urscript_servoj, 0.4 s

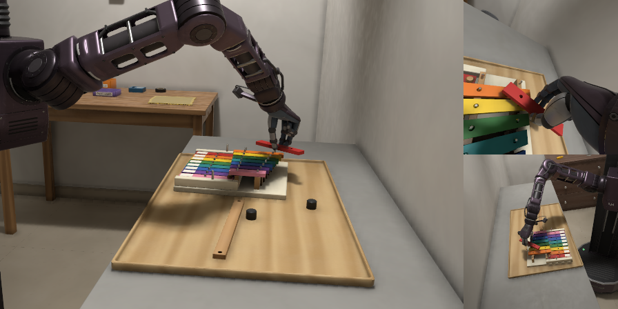R joints -37 126 6 91 97 -24 37, 529 -424 96, 0 -1 -100, 98 -20 0, 18, tips 13 23 105, 20 53 105, 5 53 105, -8 35 48, -18 35 43. Torso joints 541. Base. Camera -532 -981 401, 80 53 -27, 56 -83 4
servoj([-0.6379, 2.1970, 0.0993, 1.5921, 1.6916, -0.4179, 0.6481])
rq_move(199)
set_thumb([0.013, 0.023, 0.105])
set_index([0.020, 0.053, 0.105])
set_middle([0.005, 0.053, 0.105])
set_ring([-0.008, 0.035, 0.048])
set_little([-0.018, 0.035, 0.043])
set_torso([0.541])
set_base([0.000, 0.000, 0.0000])

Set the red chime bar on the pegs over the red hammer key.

servoj([-0.9664, 2.1031, 0.6298, 1.4147, 2.1205, -0.6047, -0.2799])
rq_move(245)
set_thumb([0.014, 0.034, 0.102])
set_index([0.019, 0.047, 0.104])
set_middle([0.005, 0.049, 0.103])
set_ring([-0.008, 0.034, 0.048])
